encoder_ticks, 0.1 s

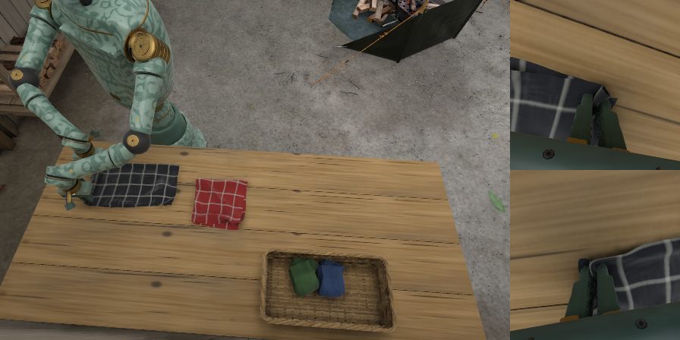R joints 79 -10 -108 67 102 -84 73, 419 99 794, 1 -1 -100, -54 84 -1, 7. L joints 63 22 -69 67 90 -100 -77, 553 170 794, 0 0 -100, 53 -85 0, 8. Torso joints 329. Base. Camera 597 979 1900, -41 -24 -88, -52 85 1
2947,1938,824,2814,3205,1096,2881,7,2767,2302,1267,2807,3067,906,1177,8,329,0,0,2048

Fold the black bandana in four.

2961,1942,829,2834,3216,1085,2897,8,2774,2316,1267,2835,3084,883,1199,4,328,0,0,2048
